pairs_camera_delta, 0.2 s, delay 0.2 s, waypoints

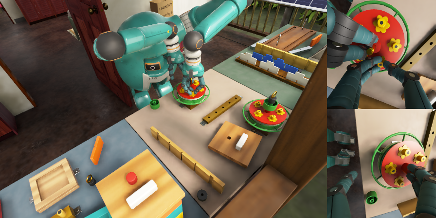R 84 -147 932, 26 81 53, 61 29 -73, 113, tips 0 -65 146, 12 66 146, -12 66 146. L 133 -83 856, 11 70 71, 94 16 -30, 3, tips 0 12 145, 12 -7 146, -12 -10 147. Base. Camera 654, -10 -70 -70

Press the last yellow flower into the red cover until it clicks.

R: position x=+0 y=+9 z=+5 rotation rx=+2.3 ry=-2.2 rz=+1.4 grip=-15 thumb thumb_x=+0 thumb_y=+0 thumb_z=+0 index index_x=+0 index_y=-10 index_z=+3 middle middle_x=+0 middle_y=-9 middle_z=+3 | L: position x=-1 y=-4 z=-4 rotation rx=-0.2 ry=-0.1 rz=+0.1 grip=-3 thumb thumb_x=+0 thumb_y=-11 thumb_z=-5 index index_x=+0 index_y=+6 index_z=-3 middle middle_x=+0 middle_y=+8 middle_z=-3 | base forward=+0 left=+0 turn_left=+0.0
